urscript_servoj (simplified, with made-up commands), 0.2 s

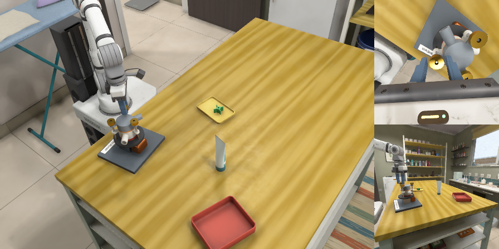R joints 28 -6 111 0 74 107, 385 -171 172, 1 0 -100, 70 -71 1, 37. Torso joints 459. Camera 1236 -738 1025, -49 52 -70, 77 63 -7
servoj([0.4861, -0.0982, 1.9408, 0.0026, 1.2885, 1.8746])
rq_move(170)
set_torso([0.459])

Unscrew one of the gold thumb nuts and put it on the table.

servoj([0.4843, -0.0992, 1.9404, 0.0002, 1.2896, 2.4432])
